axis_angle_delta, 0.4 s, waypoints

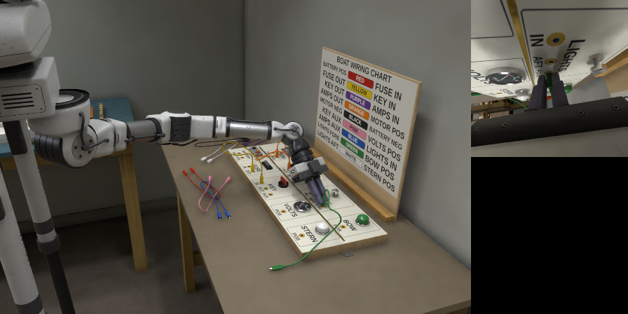R 913 2 49, 17 -68 -72, 97 25 -1, 11. Base. Camera 351 -925 700, 27 86 -43, 95 -30 -1

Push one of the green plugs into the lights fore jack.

position: 0.0 0.0 -0.8; rotation: 0.52 0.79 -0.33 0.5; gripper: 0.0
base: 0.0 0.0 0.0
